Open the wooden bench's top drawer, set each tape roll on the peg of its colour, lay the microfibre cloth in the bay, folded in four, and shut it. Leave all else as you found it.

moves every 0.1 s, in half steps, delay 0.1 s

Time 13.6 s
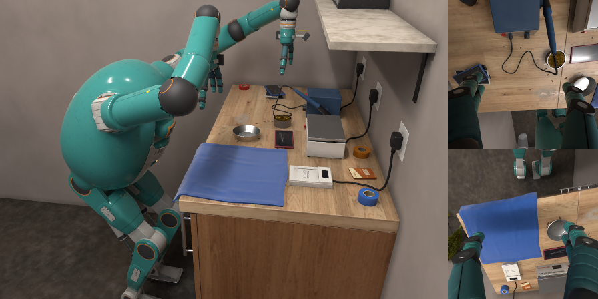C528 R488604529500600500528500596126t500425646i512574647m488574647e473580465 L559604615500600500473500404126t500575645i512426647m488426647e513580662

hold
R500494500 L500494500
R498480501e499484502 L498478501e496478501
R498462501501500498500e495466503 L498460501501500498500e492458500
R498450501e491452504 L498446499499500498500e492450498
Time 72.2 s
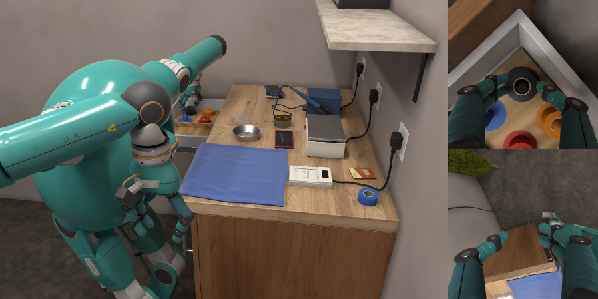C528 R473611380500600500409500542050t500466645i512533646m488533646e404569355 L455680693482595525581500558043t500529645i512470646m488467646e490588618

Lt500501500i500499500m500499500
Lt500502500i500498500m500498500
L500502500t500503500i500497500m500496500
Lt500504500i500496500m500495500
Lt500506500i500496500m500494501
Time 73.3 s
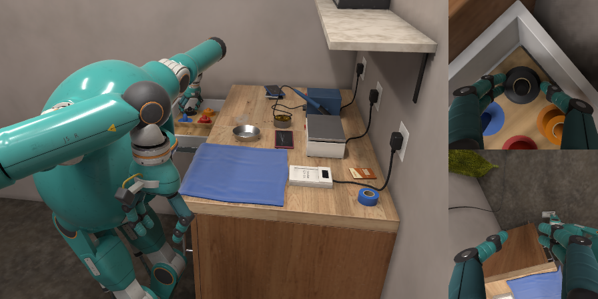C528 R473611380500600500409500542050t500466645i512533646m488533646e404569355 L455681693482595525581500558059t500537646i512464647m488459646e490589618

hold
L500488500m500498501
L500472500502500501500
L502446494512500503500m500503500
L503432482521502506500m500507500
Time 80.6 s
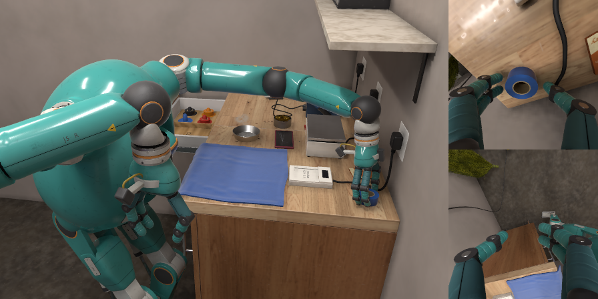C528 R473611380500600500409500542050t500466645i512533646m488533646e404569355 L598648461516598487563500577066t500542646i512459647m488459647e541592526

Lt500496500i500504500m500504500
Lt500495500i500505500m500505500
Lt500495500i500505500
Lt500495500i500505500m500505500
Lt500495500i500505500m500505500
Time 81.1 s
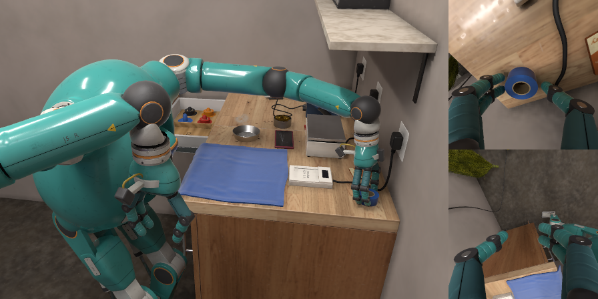C528 R473611380500600500409500542050t500466645i512533646m488533646e404569355 L598648461516598487563500577059t500538646i512463647m488462647e541592526

Lt500495500i500505500m500505500
Lt500495500i500505500m500505500
Lt500495500i500505500m500505500
Lt500495500i500505500m500506500
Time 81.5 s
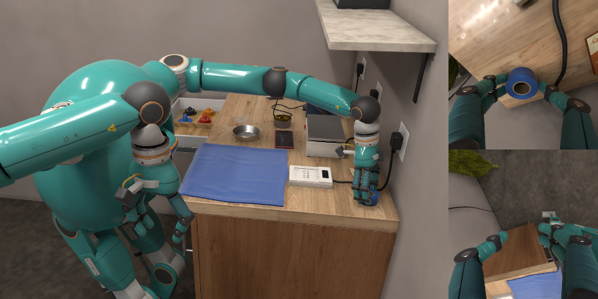C528 R473611380500600500409500542050t500466645i512533646m488533646e404569355 L598648461516598487563500577048t500533646i512468647m488468647e541592526

Lt500497499i500502499m500502499
Lt500492498i500505499m500505499
Lt500487497i500509498m500509498
Lt500486496i500510498m500511498
Lt500486496i500511497
Lm500512497
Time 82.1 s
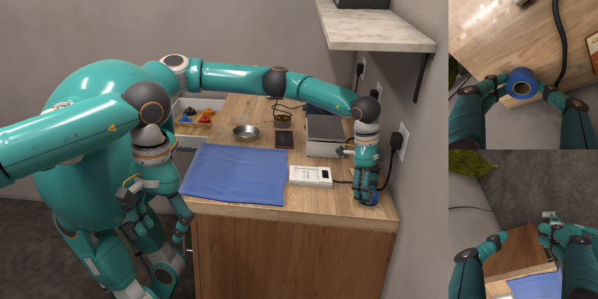C528 R473611380500600500409500542050t500466645i512533646m488533646e404569355 L598648461516598487563500577044t500530646i512469647m488469647e541592526

Li500512498
hold
L500498500
L500490500
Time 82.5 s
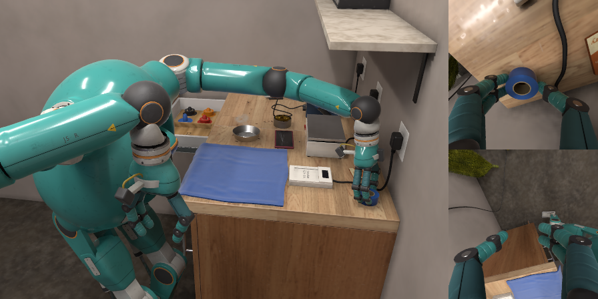C528 R473611380500600500409500542050t500466645i512533646m488533646e404569355 L598648461516598487563500577043t500530645i512470646m488470647e541592526

L498480501500504500500
L492470508500516500500
L483466516500526500500
L469464529499532502500
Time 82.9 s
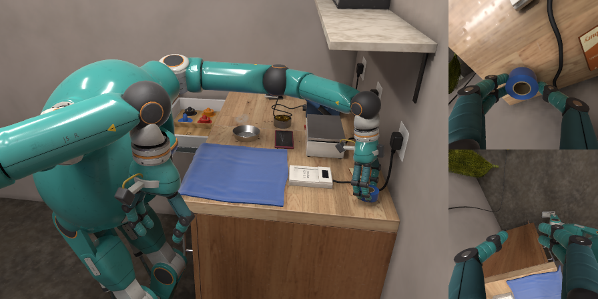C528 R473611380500600500409500542050t500466645i512533646m488533646e404569355 L597644461516598486567500574043t500530645i512470647m488470647e541590528

L456466542498536501500
L448470554498538499500
L444472562500536500500
L443474565499536502500
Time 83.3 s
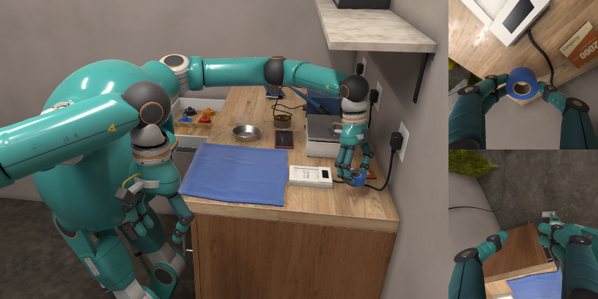C528 R473611380500600500409500542050t500466645i512533646m488533646e404569355 L589637470512598482584500554043t500530645i512470647m488470646e542587544

L443480567499538502500
L444484570500538500500
L445484572500538500500
L447486575499538502500
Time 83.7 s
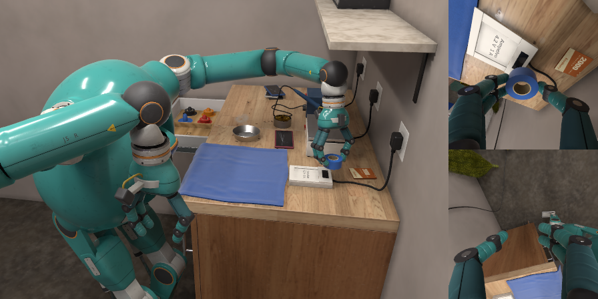C528 R473611380500600500409500542050t500466645i512533646m488533646e404569355 L576632484507598479596499529043t500530645i512470647m488470646e539585563

L451488574499536502500
L456490573500536500500e464480571
L457492573500538500500e459474570
L459494574499538502500
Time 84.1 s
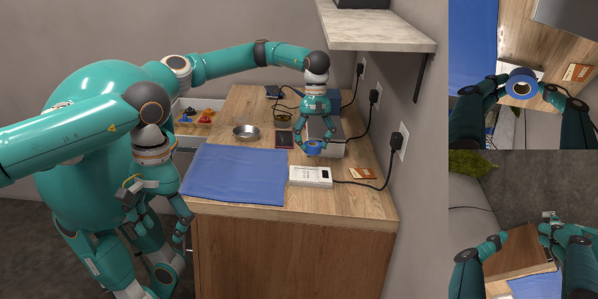C528 R473611380500600500409500542050t500466645i512533646m488533646e404569355 L564630502501598478600499499043t500530645i512470647m488470646e530580583

L462492573500536500500
L463496575502536501500
L468494574500538500500
L470496575500538500500
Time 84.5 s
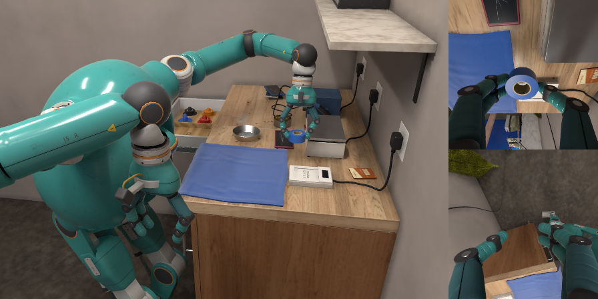C528 R473611380500600500409500542050t500466645i512533646m488533646e404569355 L557628516496598479597499475043t500530645i512470647m488470646e522577593

L472496575500536500500
L474494574502536501500
L476494574502538501500
L476496574500538500500
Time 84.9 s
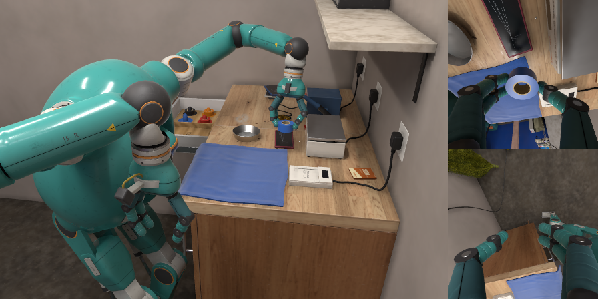C528 R473611380500600500409500542050t500466645i512533646m488533646e404569355 L550627532490598481586499449043t500530645i512470647m488470646e510571602

L477496577500538500500
L479494577500536500500
L479494579501536498500
L479494579502538499500
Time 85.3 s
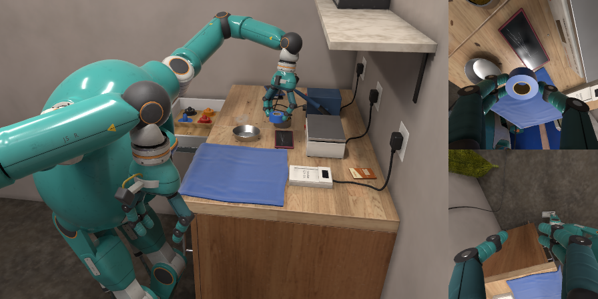C528 R473611380500600500409500542050t500466645i512533646m488533646e404569355 L545626549485598484569499428043t500530645i512470647m488470646e498563608

L479492579502538501500
L480492582502538501500e456484511
L481492580500538500500
L481492580500538500500
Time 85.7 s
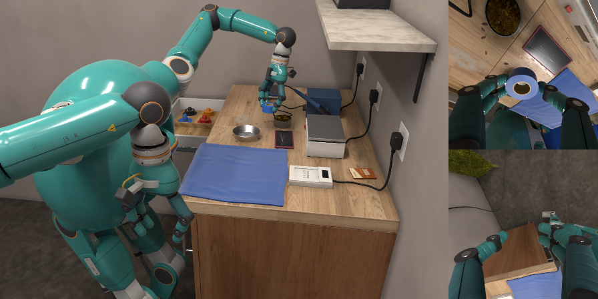C528 R473611380500600500409500542050t500466645i512533646m488533646e404569355 L540625566482598490546499411043t500530645i512470647m488470646e487558610

L483494578502536501500
L486496567502534501500
L490498553502532501500
L493502533502524501500
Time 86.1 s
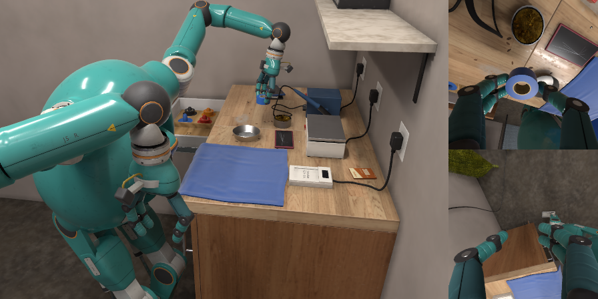C528 R473611380500600500409500542050t500466645i512533646m488533646e404569355 L536624582479598495521499402043t500530645i512470647m488470646e479555611

L497502518502514501500
L500502506
hold
hold
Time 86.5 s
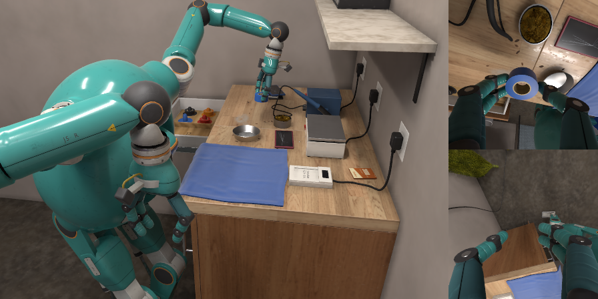C528 R473611380500600500409500542050t500466645i512533646m488533646e404569355 L535624588479598498509500400043t500530645i512470647m488470646e478554611

hold
B499501503
B495502513
B489503528
B483504542
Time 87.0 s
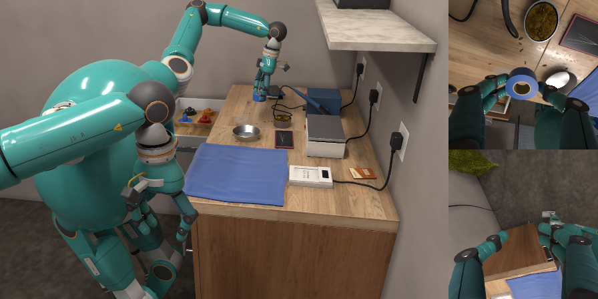C528 R475611382500600500408500539050t500466645i512533646m488533646e406569356 L532624591479598498512501401043t500530645i512470647m488470646e475554613

L497498503499500498500 B478506554
B474507563
B471507569
L498500499 B470507573
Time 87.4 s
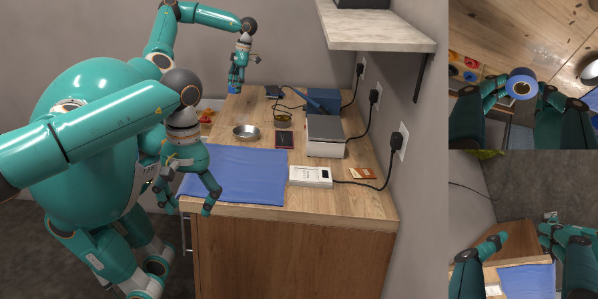C528 R485611399500600500403500523050t500466645i512533646m488533646e420569361 L506624615480598494528500404043t500530645i512470647m488470646e449554625

B470506573
B471506570
B474506564
B478506556
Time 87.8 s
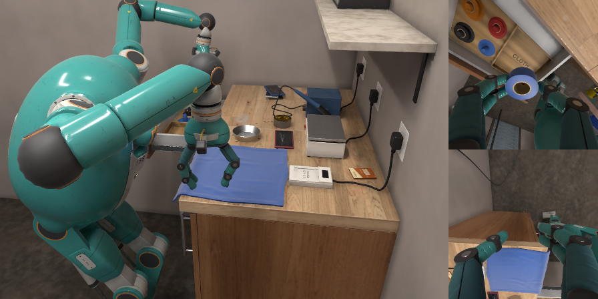C528 R493611425500600500400500499050t500466645i512533646m488533646e441569374 L462624639483598489550500414043t500530645i512470647m488470646e400554637

B483505544
B488503532
B493502517
hold
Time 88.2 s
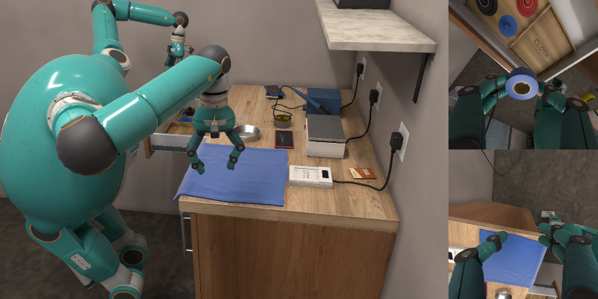C528 R495611436500600500401500490050t500466645i512533646m488533646e448569380 L443624647484598488559499419043t500530645i512470647m488470646e383554638

hold
hold
hold
hold
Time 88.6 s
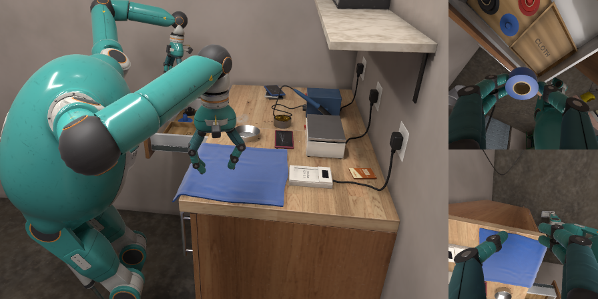C528 R495611436500600500401500489050t500466645i512533646m488533646e449569380 L443624647483598488559500419043t500530645i512470647m488470646e381554638

L501510504
L503522511
L506542522
L510558532
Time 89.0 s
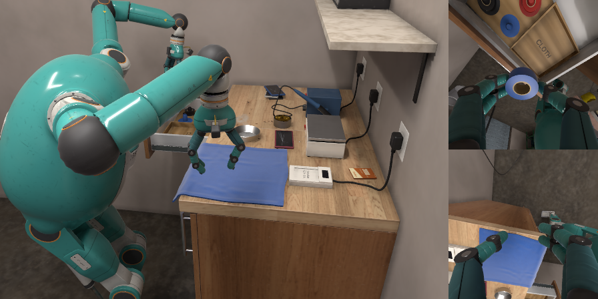C528 R495611436500600500401500489050t500466645i512533646m488533646e449569380 L443627648483598488559500419043t500530645i512470647m488470646e382554638

L511570536
L512576539
L512578540
L512578540
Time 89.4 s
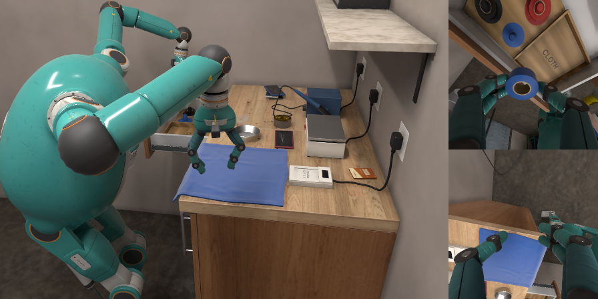C528 R495611436500600500401500489050t500466645i512533646m488533646e449569380 L446643656483598487559500419043t500530645i512470647m488470646e389558642

L512580540
L512578540
L512572539
L510564534
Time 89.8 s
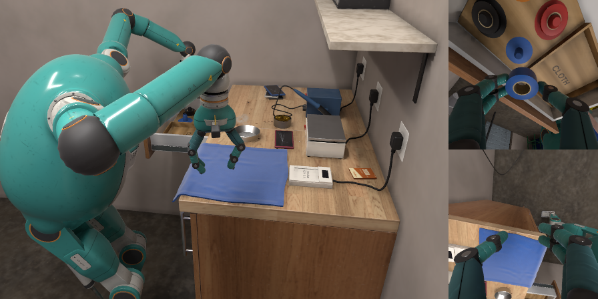C528 R495611436500600500401500489050t500466645i512533646m488533646e449569380 L448660665483598487559500419043t500530645i512470647m488470646e398565646

L508546525
L504530516i500512497m500510498
L502514507
hold
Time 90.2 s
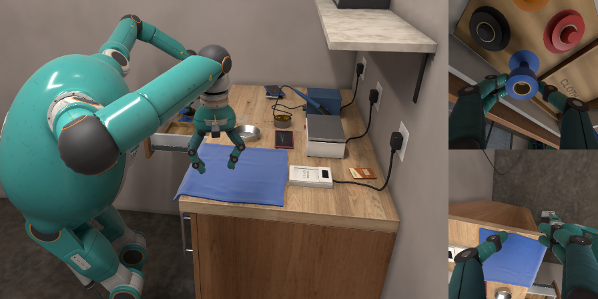C528 R495611436500600500401500489050t500466645i512533646m488533646e449569380 L450669670483598487559500419043t500530645i512470647m488470647e404572648

hold
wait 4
L502498501
hold
hold
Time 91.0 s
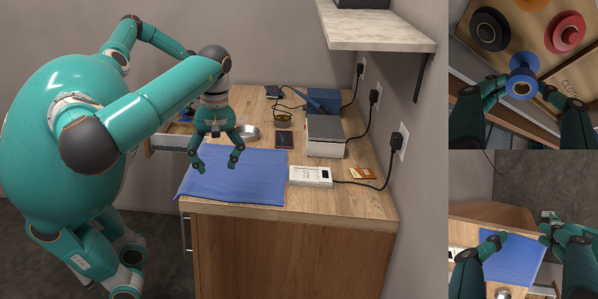C528 R495611436500600500401500489050t500466645i512533646m488533646e449569380 L450669670483598488559500419043t500530645i512470647m488470647e404572648

hold
L503510497
L507524496
L507536498
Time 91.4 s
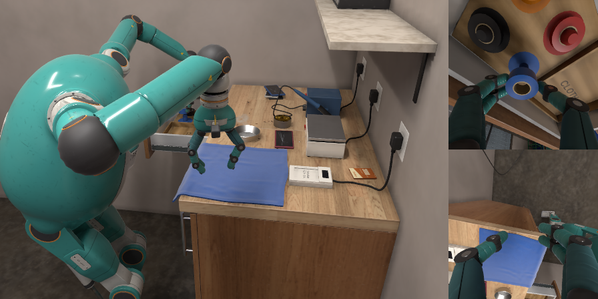C528 R495611436500600500401500489050t500466645i512533646m488533646e449569380 L451671670483598488559500419043t500530645i512470647m488470647e406573648

L502544499
L500540500
L500530500t500490498i500509498m500508499
L500518500t500497500i500503500m500503500
